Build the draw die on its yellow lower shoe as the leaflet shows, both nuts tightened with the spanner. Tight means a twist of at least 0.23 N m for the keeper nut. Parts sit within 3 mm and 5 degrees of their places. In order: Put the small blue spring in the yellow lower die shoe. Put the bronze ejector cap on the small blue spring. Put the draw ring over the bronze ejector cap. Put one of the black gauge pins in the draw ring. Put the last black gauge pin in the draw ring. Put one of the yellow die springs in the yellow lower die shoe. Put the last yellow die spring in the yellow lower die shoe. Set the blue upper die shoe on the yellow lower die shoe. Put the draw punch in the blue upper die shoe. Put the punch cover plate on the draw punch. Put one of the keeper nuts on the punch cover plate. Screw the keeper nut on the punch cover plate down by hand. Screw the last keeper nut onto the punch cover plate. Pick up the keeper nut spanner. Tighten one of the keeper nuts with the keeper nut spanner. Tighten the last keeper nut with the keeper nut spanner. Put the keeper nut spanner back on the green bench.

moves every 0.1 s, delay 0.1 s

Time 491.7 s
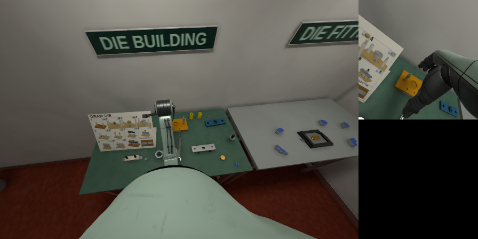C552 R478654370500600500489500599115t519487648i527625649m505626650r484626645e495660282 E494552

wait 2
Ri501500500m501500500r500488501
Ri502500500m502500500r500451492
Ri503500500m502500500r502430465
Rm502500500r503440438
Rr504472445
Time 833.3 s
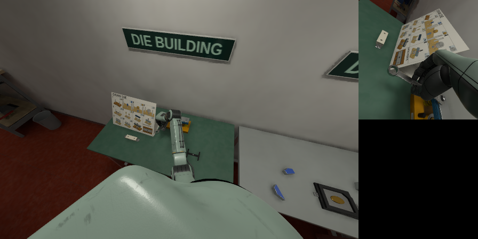C552 R468699387501600509422495563012t520538649i531568649m508570649r487552568e506658283 E547552

R503483495
R512480487500503500500
R521481476500505500500
R527486468500506500500
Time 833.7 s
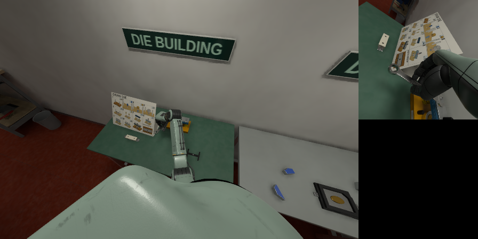C553 R471693383501600509424495564012t521538649i531568650m508570649r487552568e507659279 E547552

R531492465500507500500
R531497464499508500500
R531501465499508500500
R532503464499508500500
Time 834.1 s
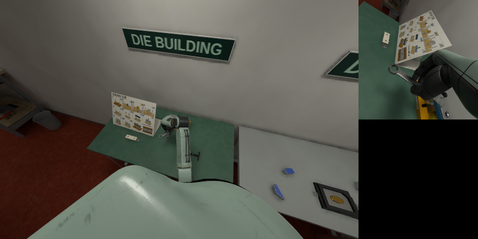C552 R485689367501600509432494573012t521538649i531568650m508570649r487552568e511666261 E547552

R532504463499507499500
R532506463499507499500
R532508464499508499500
R531511466499508499500
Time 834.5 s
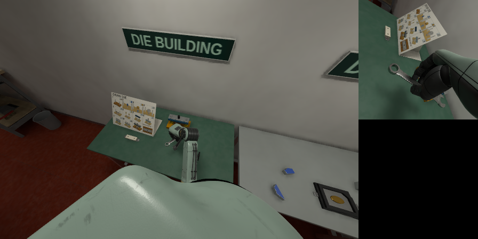C552 R499691351502600509441494581012t521538649i531569650m508570649r487552568e512668243 E547552

R529513468500507499500
R522514475500505499500
R514514484499503499500
R507509493499502499500
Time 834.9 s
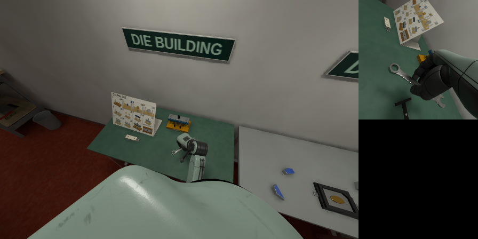C552 R510696338503600509449494586012t521538649i531569650m508570649r487552568e509668230 E547552

Rt502519494
hold
R500500500
R500499499
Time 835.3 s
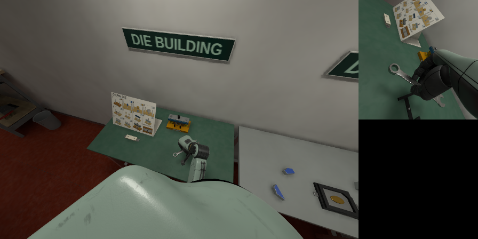C552 R511698337504600508450495586012t521538649i531568650m508570649r487552568e509668229 E547552

R500495499e500495500
R500488500e500488501
R500485500e500485501
R500489500e500488500
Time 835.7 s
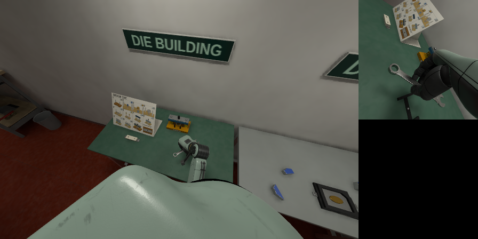C552 R511698337504600508450495586012t520538649i531568650m508570649r487552568e509667229 E547552

R500495500
hold
hold
hold
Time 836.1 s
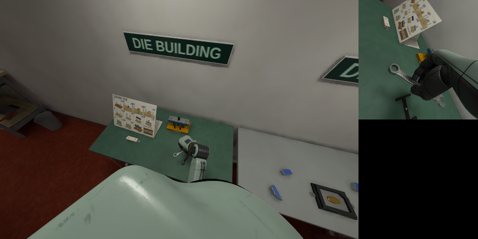C552 R511698337504600508450495586012t520538649i531568650m508570649r487552568e509668229 E547552

hold
B500500501
B500500503
B500500507
R501500500 B500500512
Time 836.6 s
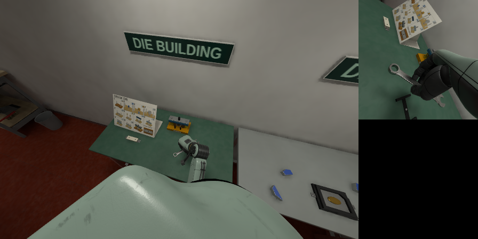C552 R511698337504600508450495586012t520538649i531568650m508570649r487552568e509668229 E547552

B500500517
B500500521
R499499500 B500500525
B500500529
